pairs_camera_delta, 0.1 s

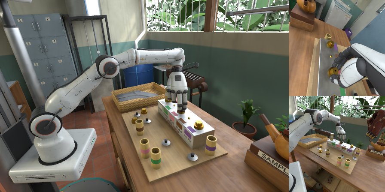R 210 60 877, 9 91 41, -16 42 -89, 26, tips 21 41 177, 34 88 178, 9 89 179, -14 60 80, -31 60 72. Base. Camera 568, -7 -91 -42

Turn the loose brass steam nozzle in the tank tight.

position x=-1 y=+0 z=+1 rotation rx=-0.3 ry=-6.1 rz=-2.3 grip=+3 thumb thumb_x=+0 thumb_y=-1 thumb_z=+0 index index_x=+0 index_y=+2 index_z=+0 middle middle_x=+0 middle_y=+1 middle_z=+0 ring ring_x=+0 ring_y=+0 ring_z=+0 little little_x=+1 little_y=+0 little_z=+0 | base forward=+0 left=+0 turn_left=+0.0
